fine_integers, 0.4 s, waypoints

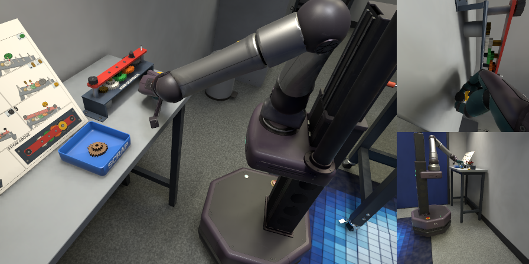R 489 53 837, -10 -73 -67, 99 -14 1, 10, tips 15 28 125, 16 63 126, 6 43 74, -10 40 66, -22 40 59. Base. Camera 230 742 1357, 11 -73 -68, -96 -25 10
48899,5314,83661,18686,16129,-8179,1020,1514,2799,12488,1553,6320,12649,578,4317,7419,-1028,4010,6570,-2173,3953,5925,0,0,0

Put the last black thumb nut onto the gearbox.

48867,5272,84125,18688,16128,-8183,0,1614,3799,12188,1645,5341,12270,604,4338,7028,-1025,4009,6163,-2073,3953,5625,-2,0,0
